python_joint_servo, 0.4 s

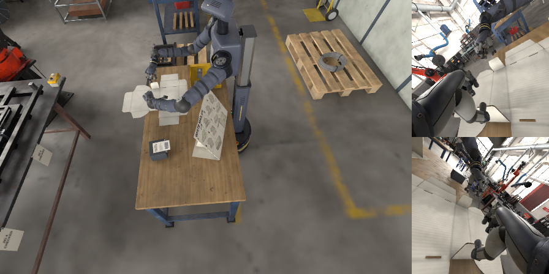R joints 34 19 -23 75 77 -67 -60, 604 -82 99, 13 35 -93, 31 87 38, 25, tips 16 19 107, 16 75 107, 6 44 74, -10 40 66, -21 39 60. L joints 77 42 -107 79 -20 25 91, 600 112 98, 16 -35 -92, -36 85 -38, 25, tips 17 -19 107, 16 -75 108, 6 -44 74, -10 -40 66, -22 -39 60. Torso joints 742. Base. Camera 185 1219 1280, 2 -53 -85, -100 6 -6
right.servo_j([0.601, 0.327, -0.395, 1.316, 1.348, -1.176, -1.041])
right.gripper.move(0.025)
right.move_thumb(0.016, 0.019, 0.107)
right.move_index(0.016, 0.075, 0.107)
right.move_middle(0.006, 0.044, 0.074)
right.move_ring(-0.010, 0.040, 0.066)
right.move_little(-0.021, 0.039, 0.060)
left.servo_j([1.345, 0.739, -1.863, 1.373, -0.356, 0.432, 1.593])
left.gripper.move(0.025)
left.move_thumb(0.017, -0.019, 0.107)
left.move_index(0.016, -0.075, 0.108)
left.move_middle(0.006, -0.044, 0.074)
left.move_ring(-0.010, -0.040, 0.066)
left.move_little(-0.022, -0.039, 0.060)
torso.move(0.742)
base.move(0.000, 0.000, 0.000)

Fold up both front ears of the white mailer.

right.servo_j([0.444, 0.512, -0.396, 1.590, 1.416, -1.286, -1.030])
right.move_thumb(0.016, 0.019, 0.106)
right.move_little(-0.020, 0.039, 0.060)
left.servo_j([1.415, 0.895, -1.972, 1.563, -0.482, 0.609, 1.517])
left.move_index(0.016, -0.074, 0.108)
left.move_middle(0.006, -0.044, 0.075)
left.move_ring(-0.010, -0.040, 0.065)
left.move_little(-0.021, -0.039, 0.060)
